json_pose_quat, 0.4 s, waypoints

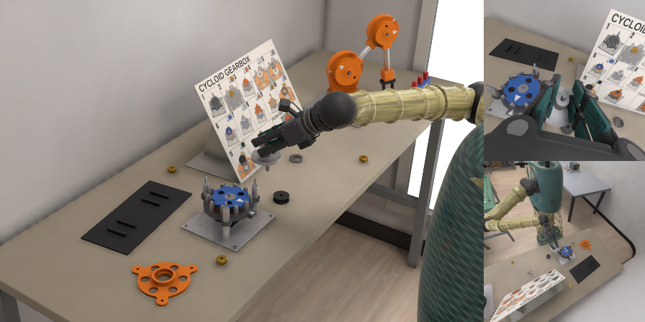R 719 -201 1047, 79 10 -61, 12 -99 0, 24. Base. Camera -121 1034 1888, 51 -69 -51, -80 -60 1
{"arm": {"position": [0.719, -0.201, 1.047], "rotation": [0.027, -0.895, -0.053, -0.442], "gripper": 0.024}, "base": [0.000, 0.000, 0.000]}

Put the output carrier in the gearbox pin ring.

{"arm": {"position": [0.746, -0.111, 1.031], "rotation": [-0.010, -0.895, 0.019, -0.445], "gripper": 0.000}}
